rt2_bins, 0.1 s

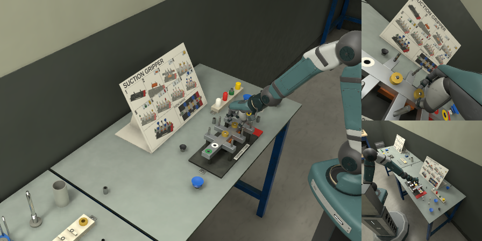R 267 -419 916, 1 -7 -100, 44 -90 6, 9, tips 7 30 123, 17 63 125, 7 45 63. Base. Camera 899 680 1906, -27 -74 -62, -95 31 5

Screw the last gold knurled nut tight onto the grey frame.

0 128 128 128 131 120 117 255 129 128 128 128 128 128 128 128 128 128 128 128
